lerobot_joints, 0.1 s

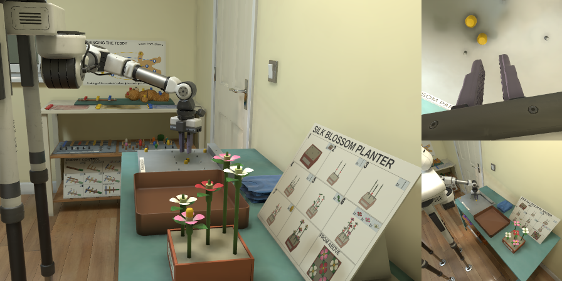R joints -85 95 106 111 92 73 103, 629 238 72, 0 0 -100, 78 -63 0, 20. Torso joints 681. Base. Camera 434 -1248 466, 19 95 -23, 98 -19 2
{"j1.pos": -85.3, "j2.pos": 94.7, "j3.pos": 106.3, "j4.pos": 111.5, "j5.pos": 91.5, "j6.pos": 73.1, "j7.pos": 103.4, "grip.pos": 18, "t1.pos": 681.5, "forward.pos": 0.0, "left.pos": 0.0, "turn_left.pos": 0.0}

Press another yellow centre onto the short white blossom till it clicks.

{"j1.pos": -85.6, "j2.pos": 94.3, "j3.pos": 106.9, "j4.pos": 109.4, "j5.pos": 91.8, "j6.pos": 72.6, "j7.pos": 105.6, "grip.pos": 18, "t1.pos": 681.5, "forward.pos": -0.1, "left.pos": 0.0, "turn_left.pos": 0.0}
